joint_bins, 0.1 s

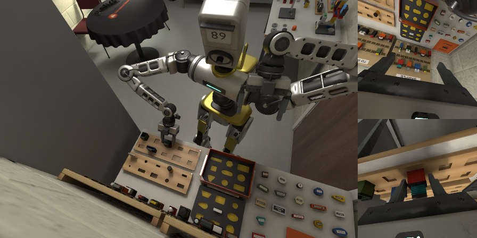R joints 89 47 -126 136 -152 62 -89, 356 -137 45, 47 16 -87, -32 95 0, 56. L joints 27 133 49 131 -37 97 -100, 198 227 467, 49 21 -85, -40 92 0, 110. Torso joints 466. Base. Camera 565 285 969, -33 -43 -84, -64 76 -13

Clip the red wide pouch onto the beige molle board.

128 128 128 128 128 128 128 130 128 128 128 128 128 128 128 255 128 128 128 128
